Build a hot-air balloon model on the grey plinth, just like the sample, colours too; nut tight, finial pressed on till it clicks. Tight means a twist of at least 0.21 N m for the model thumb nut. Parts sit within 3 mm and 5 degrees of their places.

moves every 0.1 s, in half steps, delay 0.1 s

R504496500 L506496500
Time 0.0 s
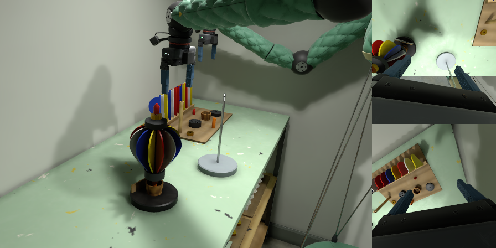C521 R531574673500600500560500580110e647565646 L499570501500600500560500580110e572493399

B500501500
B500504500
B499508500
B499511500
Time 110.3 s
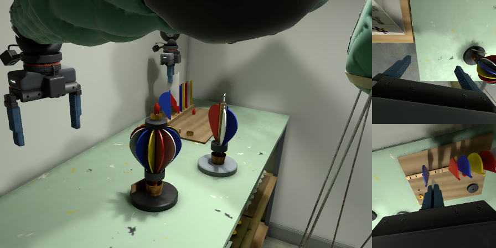C521 R491589612506600498538500593003e601473613 L438570401501600500560500580110e511493298

R548442395e514456505
R540452384500502500500e500466498
R529466376500502502500e483470489
R523472375e473476483
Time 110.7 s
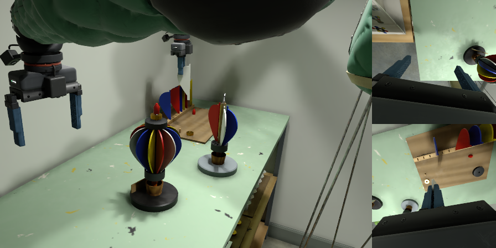C521 R501576591505600499539499592003e608460617 L438570400501600500560500580110e511493298

R519480373e463484478
R515480367500502502500e452490473
R515488369e444496467
R515492369500502504500e440498463
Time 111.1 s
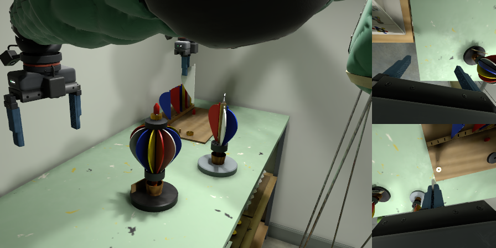C521 R505572565503600499540499592003e603454614 L438570400501600500560500580110e511494298

R517496373e440498461
R521500373500502502500e438500457
R529510374500502502500e436512455
R536520384e438520455
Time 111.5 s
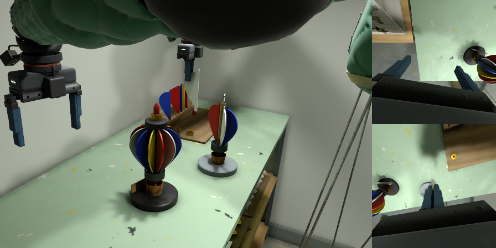C521 R508572537502600500542499591003e592451606 L438570400501600500560500580110e511494298

R543536406e450530467
R543548438e465538478
R540550464e477540487
R531544482e483534491
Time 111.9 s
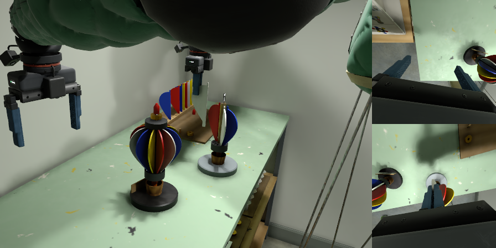C521 R517580516501600500542500591003e583457600 L438570400501600500560500580110e511494298

R522528493e490526495
R512512497
hold
hold
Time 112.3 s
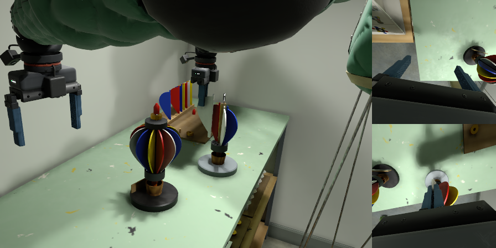C521 R520586515501600500542500591003e582460599 L438570400501600500560500580110e511494298

R502498500500500502500
hold
R504498500
hold
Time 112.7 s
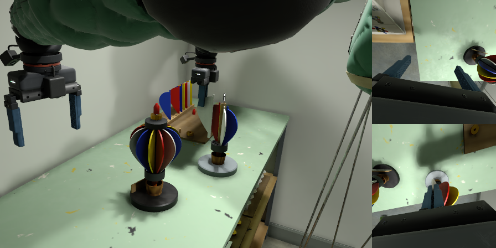C521 R520586515500600500542500591003e582460599 L438570400501600500560500580110e511494298

R508498500500502500500
R512498497
R514500497500502500500
R512500497500502500500
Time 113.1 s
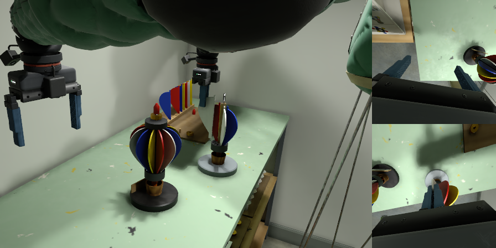C521 R521586514500600500543500590003e582460600 L438570400501600500560500580110e511494298

R514500497500502500500
R514500497500502500500
R514500497500504500500
R514502497
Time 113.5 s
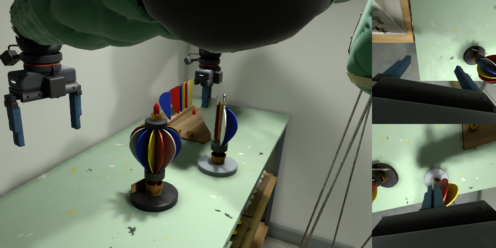C521 R523587514501600500544500590003e583460600 L438570400501600500560500580110e511494298

R512502497
R510504499500502500500
R506504500
R504506500
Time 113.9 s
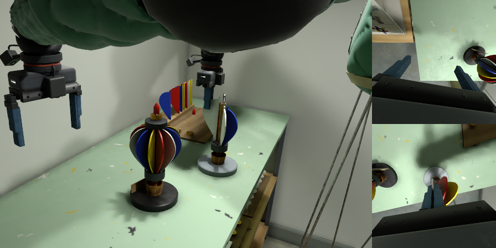C521 R525588514501600500546500589003e583461600 L438570400501600500560500580110e511494298

R504504500
R504504500
R504504500
R502508500
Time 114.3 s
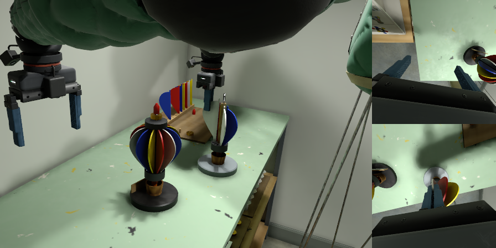C521 R525589513501600500546500589003e583462600 L438570400501600500560500580110e511494298

R502508500
R504510500
R504508502e487508489
R504508502e487508489
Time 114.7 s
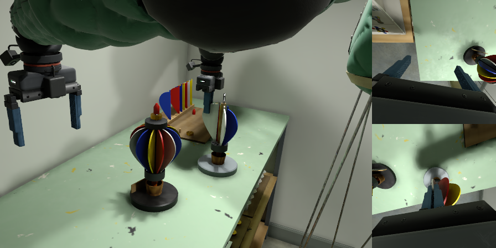C521 R525592513501600500546500589003e582464600 L438570400500600500560500580110e511494298

Re489508491
hold
hold
R504498500
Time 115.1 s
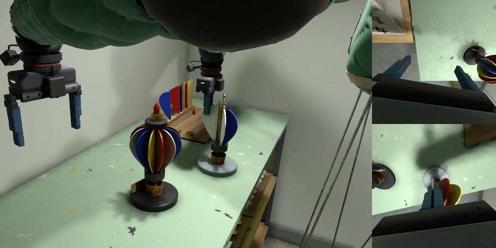C521 R525593513501600500546500589003e581464599 L438570400501600500560500580110e511494298

hold
R502498500500500500514
R502498500500500500509
hold
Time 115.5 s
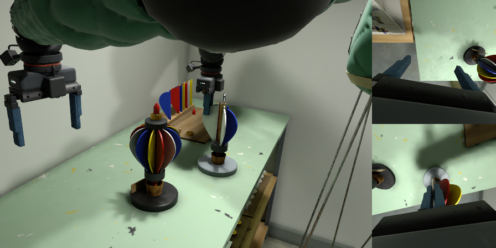C521 R525593513501600500546500589016e581464599 L438570400501600500560500580110e511494298

hold
R504494502
R504478502
R504460500
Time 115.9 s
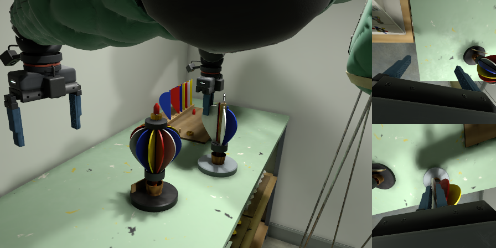C521 R525592514501600500546500589012e581464599 L438570400501600500560500580110e511494298

R504448500
R502446504
R495454522
R490466547500498500500e523478517
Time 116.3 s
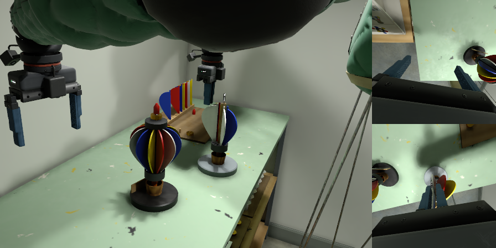C521 R525582514501600500546500589012e584458601 L438570400501600500560500580110e511494298

R482476583e538484528
R476484609500498498500e544492532
R473490628e548502533
R473494628498498498505e544512530
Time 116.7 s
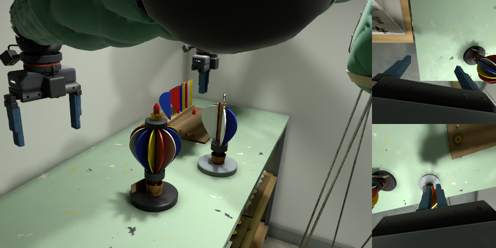C521 R520578532502600500545500589012e593454607 L438570400500600500560500580110e511494298

R473498630e542516528
R473504632500498500500e533522522
R475508628500496500500e525524517
R475510632e525528517
